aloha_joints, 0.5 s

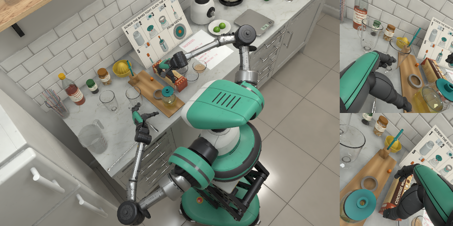R joints 139 54 -108 124 -98 79 -106, 468 -148 1093, 1 1 -100, 100 -9 1, 79, tips 15 -1 124, 24 93 125, 6 93 125, -10 40 62, -21 39 57. L joints 54 70 -52 139 41 -38 111, 455 48 1037, 15 -86 -48, -99 -15 -2, 96, tips 15 12 123, 21 -106 124, 4 -106 125, -13 -107 122, -28 -104 102. Torso joints 231. Base. Camera -217 461 2229, 40 -33 -85, -78 -62 -12
[0.947, 1.215, -0.907, 2.425, 0.708, -0.659, 1.937, 1.00, 0.015, 0.012, 0.123, 0.021, -0.106, 0.124, 0.004, -0.106, 0.125, -0.013, -0.107, 0.122, -0.028, -0.104, 0.102, 2.422, 0.951, -1.882, 2.158, -1.709, 1.374, -1.848, 0.82, 0.015, -0.001, 0.124, 0.024, 0.093, 0.125, 0.006, 0.093, 0.125, -0.010, 0.040, 0.062, -0.021, 0.039, 0.057, 0.231, 0.000, 0.000, 0.000]

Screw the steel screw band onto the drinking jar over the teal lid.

[0.381, 0.869, -0.805, 2.422, -0.173, -0.522, 2.443, 1.00, 0.015, 0.012, 0.123, 0.021, -0.106, 0.124, 0.004, -0.106, 0.125, -0.012, -0.107, 0.122, -0.028, -0.104, 0.102, 2.148, 0.942, -1.977, 2.023, -1.784, 0.897, -2.403, 1.00, 0.015, -0.010, 0.124, 0.024, 0.102, 0.125, 0.006, 0.102, 0.125, -0.010, 0.040, 0.065, -0.021, 0.039, 0.059, 0.232, 0.000, 0.000, 0.000]
